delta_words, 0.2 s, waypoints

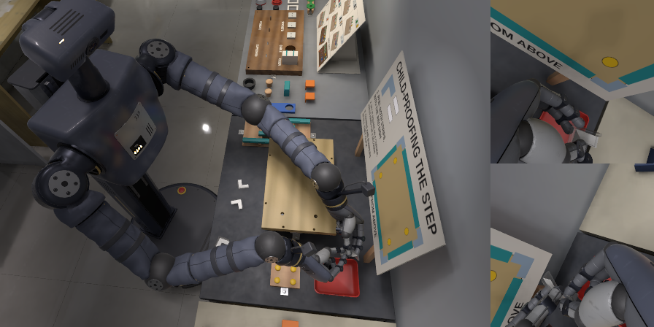R 196 858 239, 77 39 51, 31 47 -83, 0, tips 15 39 124, 17 54 125, 6 44 69, -10 40 61, -21 40 55. L 223 857 249, -6 49 -87, -68 -65 -33, 12, tips 15 -33 124, 24 -59 125, 6 -61 125, -10 -43 56, -22 -42 51. Base. Camera 1035, -6 85 53, 100 7 0

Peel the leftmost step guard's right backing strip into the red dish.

R right 0t500505499i501495498m500500498r500501498l500501499 L right 0 close 12t502482494i497513495m500508497r500501500l500500501 B500500500
